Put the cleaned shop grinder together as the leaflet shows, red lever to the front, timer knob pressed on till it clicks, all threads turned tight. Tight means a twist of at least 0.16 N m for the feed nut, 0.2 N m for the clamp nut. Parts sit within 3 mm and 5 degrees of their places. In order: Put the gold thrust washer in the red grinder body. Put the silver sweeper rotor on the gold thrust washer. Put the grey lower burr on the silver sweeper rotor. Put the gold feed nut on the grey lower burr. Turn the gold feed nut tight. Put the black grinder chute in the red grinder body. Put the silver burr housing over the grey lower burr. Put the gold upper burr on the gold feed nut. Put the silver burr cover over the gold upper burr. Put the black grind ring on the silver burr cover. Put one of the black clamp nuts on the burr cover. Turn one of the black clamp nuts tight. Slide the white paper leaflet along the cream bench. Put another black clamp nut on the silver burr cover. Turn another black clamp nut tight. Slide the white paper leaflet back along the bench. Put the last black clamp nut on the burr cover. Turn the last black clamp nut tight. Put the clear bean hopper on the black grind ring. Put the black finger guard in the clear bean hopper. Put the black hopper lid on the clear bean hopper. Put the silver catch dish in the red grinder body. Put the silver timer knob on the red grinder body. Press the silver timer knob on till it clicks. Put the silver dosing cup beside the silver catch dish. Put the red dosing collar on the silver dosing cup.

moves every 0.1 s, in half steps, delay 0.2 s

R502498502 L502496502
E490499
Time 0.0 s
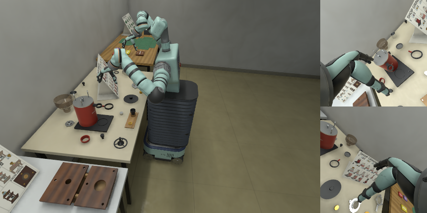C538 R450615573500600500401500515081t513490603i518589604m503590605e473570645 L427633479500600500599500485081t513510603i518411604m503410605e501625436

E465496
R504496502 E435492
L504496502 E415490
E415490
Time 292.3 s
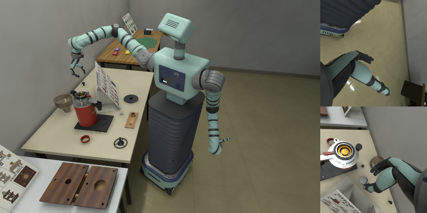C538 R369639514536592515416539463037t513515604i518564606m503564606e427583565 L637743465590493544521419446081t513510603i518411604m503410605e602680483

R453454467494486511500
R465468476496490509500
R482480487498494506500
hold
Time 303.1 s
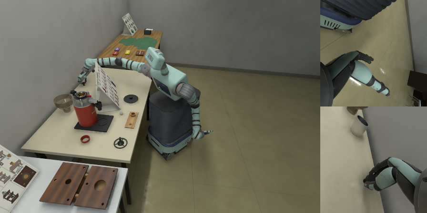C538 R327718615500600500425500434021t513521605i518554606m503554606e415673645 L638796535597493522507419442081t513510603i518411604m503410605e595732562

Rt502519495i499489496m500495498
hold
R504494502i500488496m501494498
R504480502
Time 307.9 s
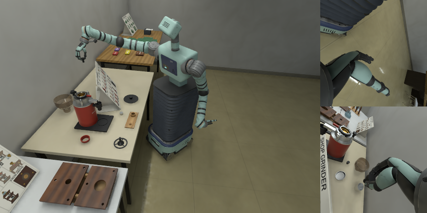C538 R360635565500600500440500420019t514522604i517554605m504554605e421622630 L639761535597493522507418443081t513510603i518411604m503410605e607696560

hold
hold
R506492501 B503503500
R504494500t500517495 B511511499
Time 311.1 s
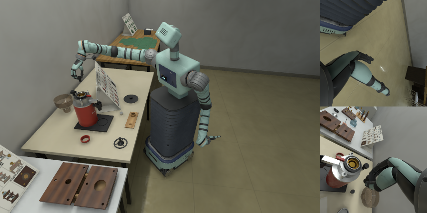C538 R377644502499600501445500416019t513522604i517554605m504554605e416627584 L632761486598493520506419442081t513510603i518411604m503410605e601696512

R517540490
R504522502
R501504503
hold
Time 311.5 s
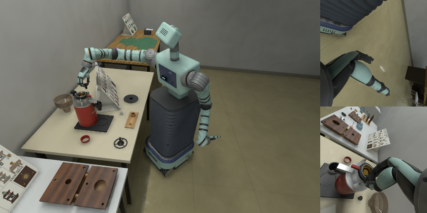C538 R384652496500600500448500415019t513522604i517554605m504554605e416631584 L632761486598493520506419442081t513510603i518411604m503410605e601696512

R502496501
hold
R502496505496500498500
R503496508494500500500
hold
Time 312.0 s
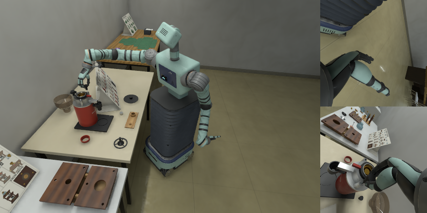C538 R384652497500600500448500415019t513522604i517554605m504554605e416631584 L632761486598493520506419442081t513510603i518411604m503410605e601696512

hold
hold
hold
hold
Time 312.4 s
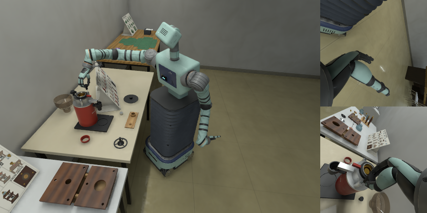C538 R384652497500600497448498415019t512522604i517554605m504554605e416631586 L632761486598493520506419442081t513510603i518411604m503410605e601696512

R502504501
R502514501
R502520501
R502520501
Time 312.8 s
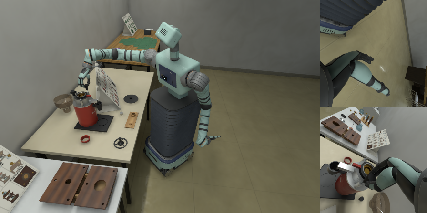C538 R384653497500600498448498415019t512522604i517554605m504554605e416632586 L632761486598493520506419442081t513510603i518411604m503410605e601696512

R504510502
hold
hold
R504498502501544498500
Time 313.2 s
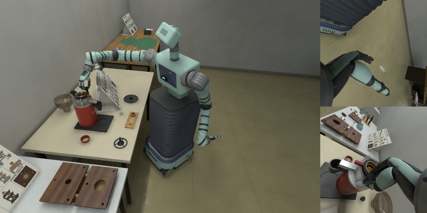C538 R384657497500600497448498415019t512523604i517554606m504555605e417634586 L632761486598493520506419442081t513510603i518411604m503410605e601696512

R504498502502590496500
R504498502501604498500
R504498502501606498500
R504498502501608498500
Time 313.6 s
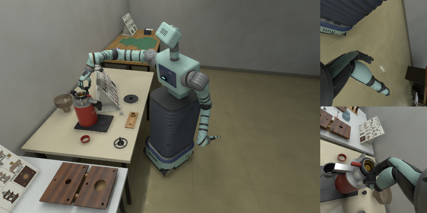C538 R384657497501600498417500445019t511523604i518555606m504556605e416629582 L632761486598493520506419442081t513510603i518411604m503410605e601696512

R504498502501600498500
R504496502502560501500
R506496502502520501500
Rt503515496i500487496m500493498
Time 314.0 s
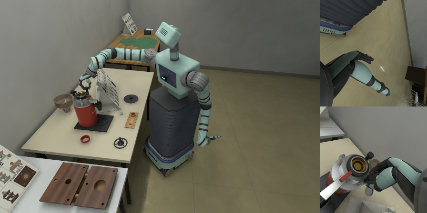C538 R384657497501600497401501516019t511524604i518555606m504556605e416621569 L632761486598493520506419442081t513510603i518411604m503410605e601696512

hold
Rt502512497i500490497m500495498
Rt500504499i499497499m500498499
Rt499499500i499500500m500501500
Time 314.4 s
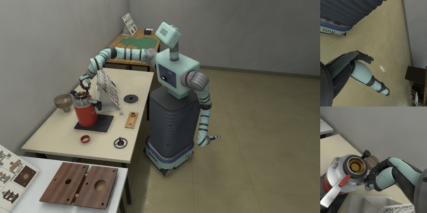C538 R384657497500600498402501519020t512524604i519556606m503556605e416621568 L632761486598493520506419442081t513510603i518411604m503410605e601696512

Rt499498500i499501500m500501500
Rt499498500i499501500m500502500
Rt500497500i499502500m500502500
Rt500494500i499506499m500505500
Rt501494500i499507499m500506499
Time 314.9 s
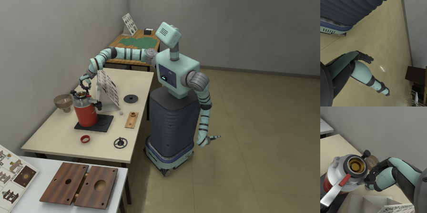C538 R384657497500600498402501519025t512521604i518559606m503559606e416621568 L632761486598493520506419442081t513510603i518411604m503410605e601696512

hold
Ri500502500m500502500
R497498501i500499500
R480500496502500501500
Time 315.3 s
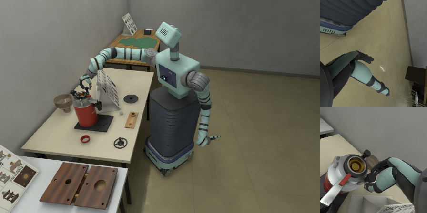C538 R385657497500600498402501519036t512516604i517565605m503564605e417621568 L632761486598493520506419442081t513510603i518411604m503410605e601696512

R463500491504500500500
R464500494
R471500501t501504500
R477500514501500503500t500508500
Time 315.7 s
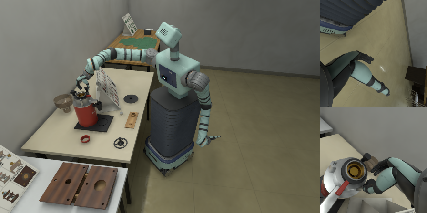C538 R379657496501600500402501519043t513509604i517564605m503564605e417623564 L632761486598493520506419442081t513510603i518411604m503410605e601696512

R482498523t498509500
R490498528t495510500
R502498531t492509499
R514498530
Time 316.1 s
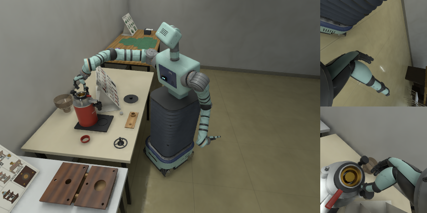C538 R375658498500600500402500520036t522516605i517564605m503564605e417623566 L632761486598493520506419442081t513510603i518411604m503410605e601696512

R523498523t488498500
R530498506t489492501
R528498490500500500500t493491501
R519498480t497491501
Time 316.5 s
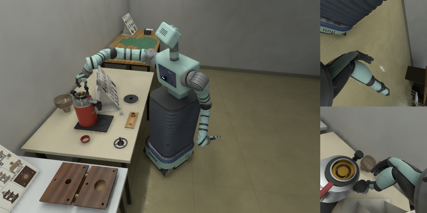C538 R378658503500600500402500520029t509523603i517564605m503564605e416622571 L632761486598493520506418443081t513510603i518411604m503410605e601696512

R510498476t501492501
R498498478t505494501
R491498481t509497501
R482498486t512502501
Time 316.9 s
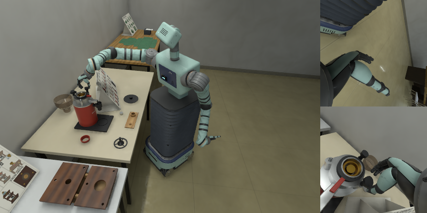C538 R380658498500600500402500520041t501510604i517564605m503564605e417622567 L632761486598493520506418442081t513510603i518411604m503410605e601696512

R476498494t512507501
R475498509t510512500
R478498521t506515499
R490498528t501515499
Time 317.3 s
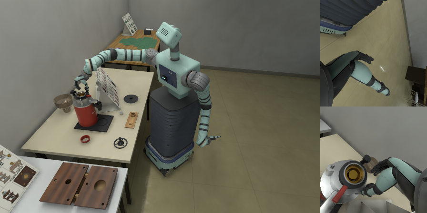C538 R376658496501600500402501520047t516505605i517564605m503564605e417623564 L632761486598493520506419442081t513510603i518411604m503410605e601696512

R502496531t497513499
R514498530t495508499
R523498523t492501500
R527498509t490493502
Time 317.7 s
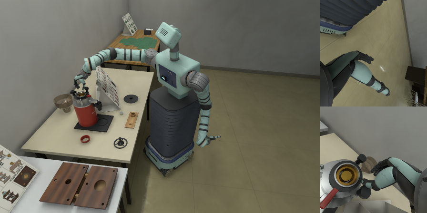C538 R375658501500600500402500521025t524526602i517564605m503564605e416622569 L632761486598493520506419442081t513510603i518411604m503410605e601696512

R528500494t488487503
R523502481t489483503
R516502472t493479504
R507500468t499478503
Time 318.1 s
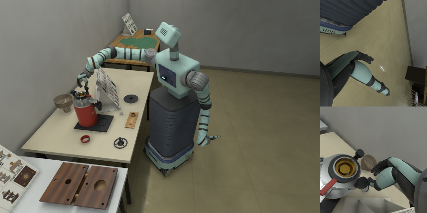C538 R379658502500600500402500520022t508529601i517564605m503564605e416622570 L632761487598493520506418443081t513510603i518411604m503410605e601696512

R494500472t505482502
R483500484t509490501
R477498497t511498501
R478496510t510505501
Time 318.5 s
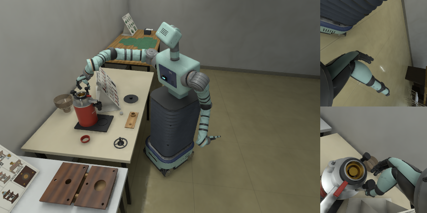C538 R378658496501600500402500520049t504502603i517564605m503564605e417623564 L632761486598493520506419442081t513510603i518411604m503410605e601696512

R480498522t508510501
R488498528t503514501
R500498530t498517500
R509498530t492519500
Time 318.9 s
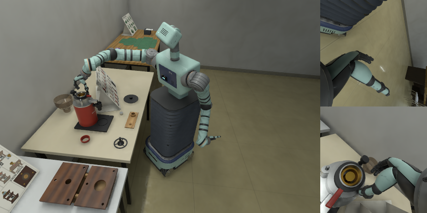C538 R375658498500600500402500520051t523500604i517564605m503564605e417623566 L633761486598493520507419442081t513510603i518411604m503410605e601696512

R514498528t489519500
R518498520t485518500
R517498511t481517499
R513498501t479516498
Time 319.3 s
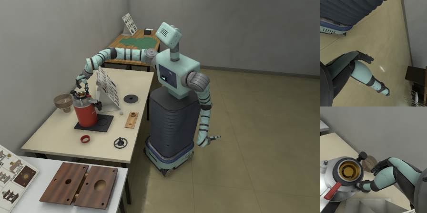C538 R379658500500600500402500521041t530511604i517564605m503564605e416622569 L632761486598493520506419442081t513510603i518411604m503410605e601696512

R506498490t480514498
R495500487t483514497
R483500489t488514496
R474498496
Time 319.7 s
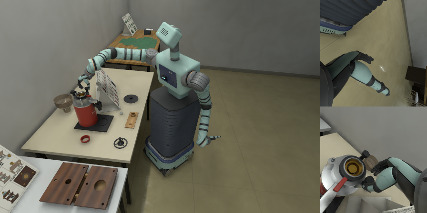C538 R381658497500600500402500520037t511514605i517564605m503564605e417622566 L633761486598494520507419442081t513510603i518411604m503410605e601696512

R470498505t497516497
R470498516t500520497
R471498527t501523497
R481500535t497525496
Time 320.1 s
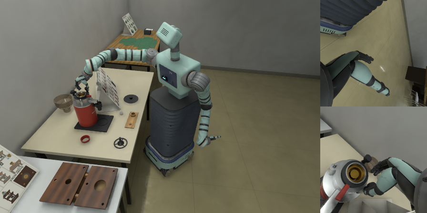C538 R377658495501600500402501520044t510507604i517564605m503564605e417623564 L633761486598493520507419442081t513510603i518411604m503410605e601696512

R496500540t492519496
R516496530t495506498
R524494514t501493502e498506514
R526496500t504486503
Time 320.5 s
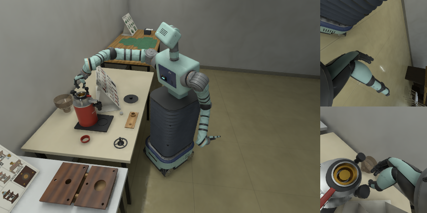C538 R376658502500600500402500520020t508531601i517564605m503564605e416623570 L632761486598493520506418443081t513510603i518411604m503410605e601696512

R522498490t504485503
R516498483t504488502
R514498478t506489502
R508496482t508491502
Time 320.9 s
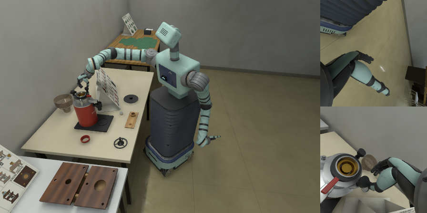C538 R380658501500600500402500520032t507520603i517564605m503564605e416623569 L632761486598493520506418442081t513510603i518411604m503410605e601696512

R505496489t509495501
Rt509499501
Rt506502500
Rt503504500
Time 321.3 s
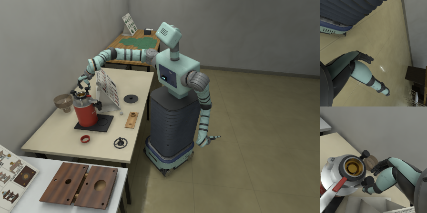C538 R381658498500600500402500520042t514509605i517564605m503564605e416623567 L632761486598493520506419442081t513510603i518411604m503410605e601697512

Rt501505500
R498496504t500506499
Rt499506499
Rt498507499
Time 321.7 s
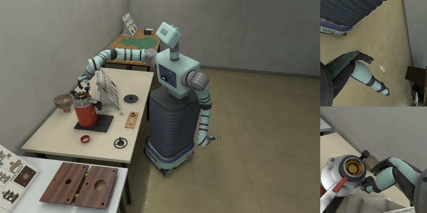C538 R381658498500600500402500520042t517510605i517564605m503564605e416623567 L632761486598493520506419442081t513510603i518411604m503410605e601696512

Rt497509499
Rt497510499
Rt497510499
R496496500t496511499
R488496493t496512499
R480496490t497513498
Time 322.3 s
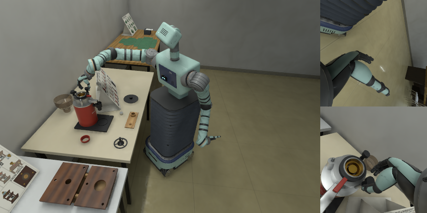C538 R381658498500600500402500520041t514510605i517564605m503564605e416623567 L632761486598493520506419442081t513510603i518411604m503410605e601696512

R474496496t499515498
R473498508t499516498
R476496520t497516498
R486496529t494511498
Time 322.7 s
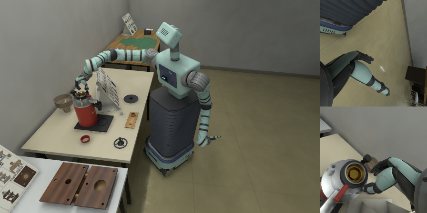C538 R376658496500600500402500520036t516516604i517564605m503564605e417624564 L632761486598493520506419442081t513510603i518411604m503410605e601696512

R498498532t493504499
R512498524t497497500
R519496517t501491502
R524496506t502490502
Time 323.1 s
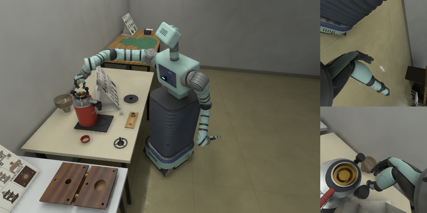C538 R375658502500600500402500520026t510526603i517564605m503564605e416624569 L632761486598493520506418442081t513510603i518411604m503410605e601696512

R523498497t502491502
R521498485t503491501
R518496477t504491501
R507496473t506493501
